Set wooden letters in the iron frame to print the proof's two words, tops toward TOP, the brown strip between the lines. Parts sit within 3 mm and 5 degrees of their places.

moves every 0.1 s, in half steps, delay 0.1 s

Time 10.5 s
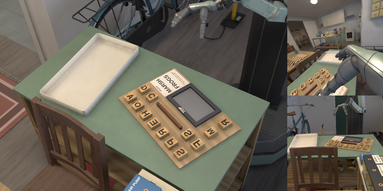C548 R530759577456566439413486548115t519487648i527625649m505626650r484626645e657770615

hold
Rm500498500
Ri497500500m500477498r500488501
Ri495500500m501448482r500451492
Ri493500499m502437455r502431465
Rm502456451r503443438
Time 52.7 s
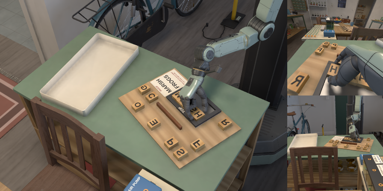C548 R537820509526586457415499448034t519519649i519593650m508552588r487548579e618778600

R498484499
R489468503t500502500i500498500
R454466514497500498500t500505500i500495500
R419472525492498495500t500509500i500491500
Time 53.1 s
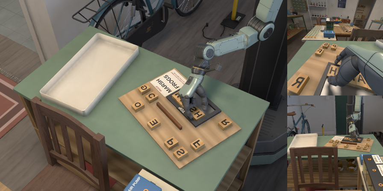C548 R535816509526586457415499448033t519520649i519592650m507552589r487548579e615778598

R399486529492498495500t501511500i501490500
R398500528492500495500t500511500i501489500
R414508524493500496500t500500499i500498500
R433508520495500497500t500504499i500494499m500500499r500500499
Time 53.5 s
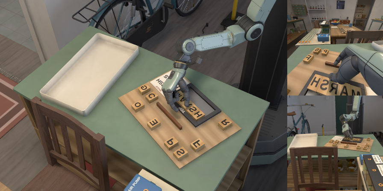C548 R514814515530582451415499447015t519533649i520581650m508552589r487548579e598772596

R463504510t500501500i500497500m500500501r500500501
R488502504i500496500r500500501
Rt500503500i500497500
Rt500501500i500498500
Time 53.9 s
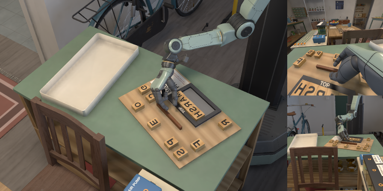C548 R507815517531581450415500447012t519533648i521577650m508552590r487548580e593770595

Rt501505499i501495499m500500498r500500498
Rt500501500i500499500m501500500r500500499
R496508491499500502500t500501500i500498500
R488524474t500504499i500496499m500500498r500500498
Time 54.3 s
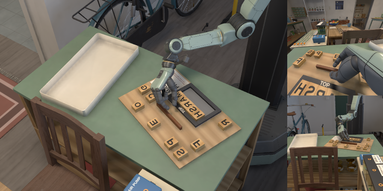C548 R507815517531581450415499447008t520537648i521574650m508552589r487548579e593770595

R486534470t500499500i500501500m499500500r500500501
R493536481t500499501
R499528494t500500501i500500501
R500514500t500503501i500497501m500500501
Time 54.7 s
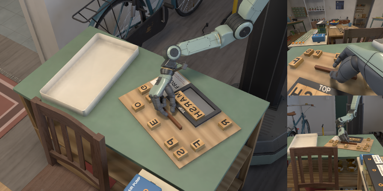C548 R505822512531581450415499447008t520536648i521574650m508552589r487548580e590768592

R499504502t500505500i500496500
R500504500t500505500i501494500
Rt500505500i501494500
Rt499501500i500499500
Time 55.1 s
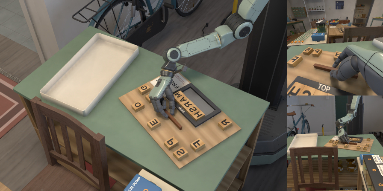C548 R505823512530581449415498447001t520541649i522570651m508552590r487548580e590768592

Rt500505498i500496498m500500499r500500499
Rt500509497i501492497m500500496r500500496
R500500500t501510496i502490496
R500484500t501509497m500500496r500500496
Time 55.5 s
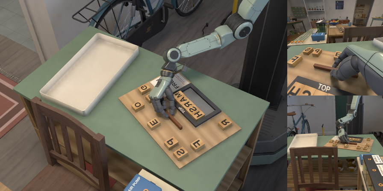C548 R505823512530581449415499447000t519542648i522569650m508552587r487548577e590768592

R500456500t501510497i501490497m500500496r500500497
R517444511499498502500i501490497m500500496r500500497
R549450528500492500500m500500496r500501497
R575468542500488500500
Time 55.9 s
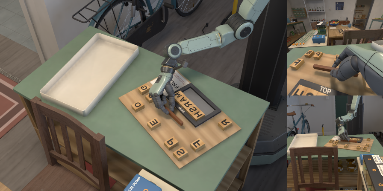C548 R508815514530581450416498446000t519542648i522568650m508553582r487549573e595771595

R584486547500486500500m500500496r500501497
R588500548501484498500
R590504549499484497500m500500497r500501497
R580510545499484497500t502510498m500501498
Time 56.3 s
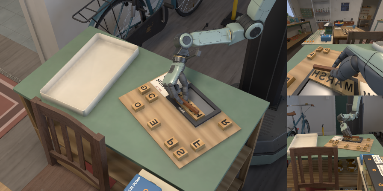C548 R526812524535582454422498438000t519542648i522568650m508553578r487550570e610777602

R565518536499488497500
R545518523499492497500t502510497m500501499r500501499
R519510512
R503504502
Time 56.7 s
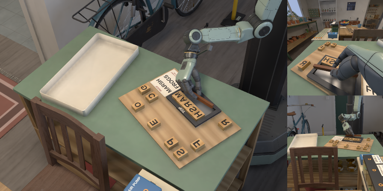C548 R539815531538581456426498433000t519542649i522568650m508554576r487551568e618779605

R498502499500498500500
hold
hold
R502512501502504497500
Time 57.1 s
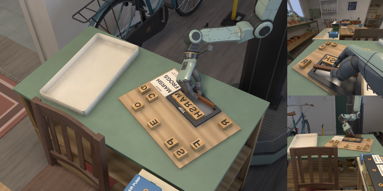C548 R538815531539581456427498432000t520542648i522568650m508554576r487551567e617779605

R502524501503508495500
R500530500
R500528500
R500520500
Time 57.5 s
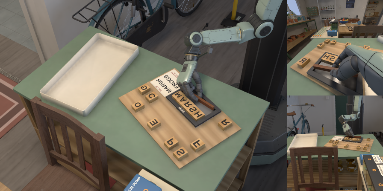C548 R539820531539581456424501434000t520542648i522568650m508554576r487551567e618779605

R500510500t502508498i501493498
R500504500t500503499i500497499
Rt500499500i500501500
hold
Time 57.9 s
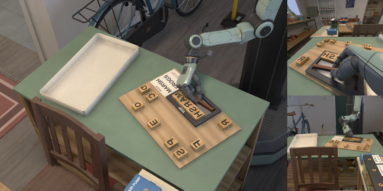C548 R539822531539581456424500435001t519542648i521569650m508554576r487551567e618779605

Rt500499500i500501500
Rt500499500
Rt500497500i499503500
hold
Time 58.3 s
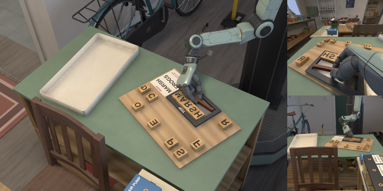C548 R539822531539581456424500435003t519540649i521571650m508554576r487551567e618779605

Ri500502500
hold
R500500500499500502500
R503498502488500519500
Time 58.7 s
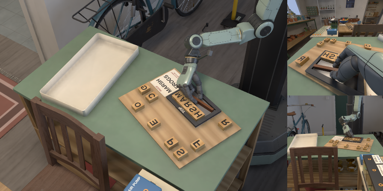C548 R539822531538581456424500434007t519538649i521573650m508554576r487551567e619779605

R508496503476500535500
R511494505470500540500i499501500m500501504r500498505
R511494505469500542500m500499508r500499506
R510496504472502541500i500501500m500499505r500499507
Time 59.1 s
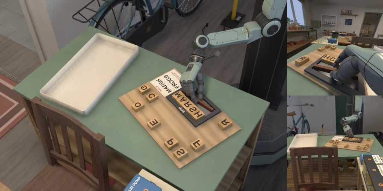C548 R540821531515578440430466438007t519538649i521574650m508554580r487550572e631780610

R507498504474502538500m500499507r500499507
R498500499481500526500m500499506
R486500492491500511500m500499505r500499504
R475498484m500500502
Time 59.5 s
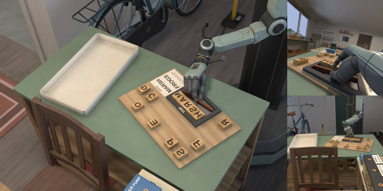C548 R538820530500571430438445444006t519538649i521574650m508552588r487549579e634780610

R472500480m500500501
R479500485
R490500494
R497498498
